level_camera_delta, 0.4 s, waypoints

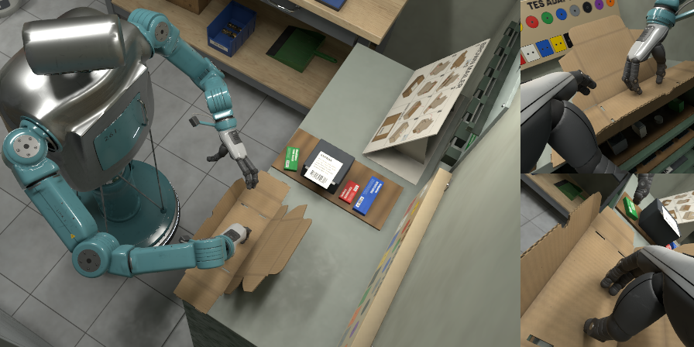R 26 1342 476, 2 100 -2, 62 0 78, 47, tips 15 16 124, 21 78 125, 4 78 125. L 9 1294 673, -15 85 -50, -73 25 64, 96, tips 16 36 106, 21 -129 106, 4 -131 108. Base. Camera 2209, 7 88 47, 100 -8 0

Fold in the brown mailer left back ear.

R494515497496499504485t500501500i501492500m500500500 L552497515486486530500t500500501i500500500m500500500 B500500500
